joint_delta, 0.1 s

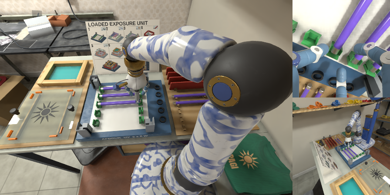R joints 21 6 49 113 -5 63 30, 393 155 93, 0 1 -100, 100 0 0, 47, tips 0 -31 147, 27 16 147, -27 16 147. Torso joints 364. Base. Head -5 53. Camera 14 145 580, 60 -5 -80, -9 -100 0

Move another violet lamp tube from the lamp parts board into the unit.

R561460459541535485384499t500500500i500500500m500500500 B500500500 E499500
